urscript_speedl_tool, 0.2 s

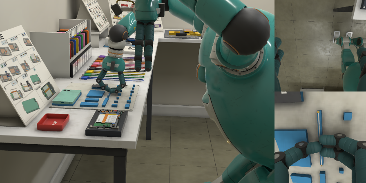R -99 478 1742, -14 99 1, 99 14 -7, 0, tips 0 -7 129, 12 6 131, -12 6 131. L 24 213 1088, 0 100 0, 9 0 100, 126, tips 0 75 145, 12 -74 147, -12 -74 147. Base. Camera 1251, 1 26 96, 100 -2 0

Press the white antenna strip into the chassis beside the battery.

speedl(in_tool([-0.012, -0.006, -0.034, -0.02, -0.01, 0.00]), a=5) # right
rq_move(255) # right
set_thumb([0.000, 0.000, 0.000]) # right
set_index([0.000, 0.000, 0.000]) # right
set_middle([0.000, 0.000, 0.000]) # right
speedl(in_tool([0.000, 0.000, 0.000, 0.00, 0.00, 0.00]), a=5) # left
rq_move(0) # left
set_thumb([0.000, 0.000, 0.000]) # left
set_index([0.000, 0.000, 0.000]) # left
set_middle([0.000, 0.000, 0.000]) # left
set_base([0.000, 0.000, 0.00])
